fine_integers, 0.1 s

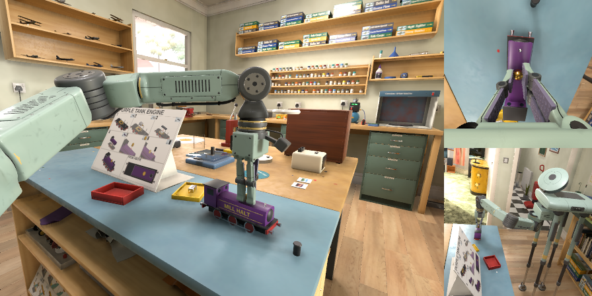R 698 -90 87, 1 0 -100, -100 -2 -1, 15. Base. Camera 258 -315 294, 80 56 -20, 57 -82 2
69763,-9034,8690,-22376,21977,-85,1530,0,0,0

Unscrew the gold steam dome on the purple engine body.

69707,-8977,8683,-27299,15592,-61,0,-1,1,1
